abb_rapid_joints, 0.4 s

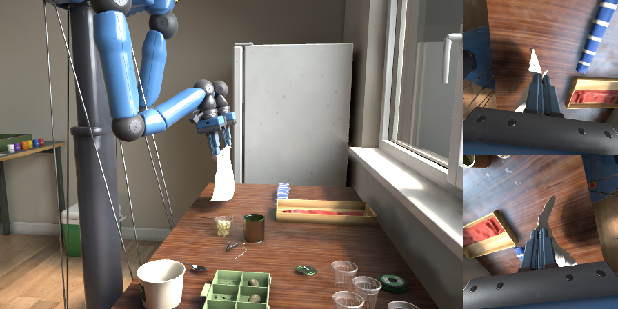R joints -54 0 116 -9 -109 -28, 322 56 990, 19 0 -98, -96 20 -19, 2. L joints 16 -20 134 3 -106 -105, 325 275 991, 17 0 -99, 99 0 17, 2. Torso joints 802. Base. Camera 619 -1282 1215, -17 97 -17, 98 17 0
T_ROB_R: MoveAbsJ [-53.7,-0.2,116.4,-9.4,-109.4,-28.5], vmax, fine, tool0;
T_ROB_R: g_MoveTo 2.3;
T_ROB_L: MoveAbsJ [16.1,-19.7,134.5,2.9,-105.7,-105.2], vmax, fine, tool0;
T_ROB_L: g_MoveTo 2.4;
Set_torso [801.6];
Set_base [0.0,0.0,0.0];

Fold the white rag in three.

T_ROB_R: MoveAbsJ [-54.0,-1.2,113.0,-5.9,-108.0,-35.1], vmax, fine, tool0;
T_ROB_R: g_MoveTo 0.4;
T_ROB_L: MoveAbsJ [16.9,-19.4,129.7,1.2,-107.6,-106.6], vmax, fine, tool0;
T_ROB_L: g_MoveTo 0.7;
Set_base [0.1,-0.1,0.0];
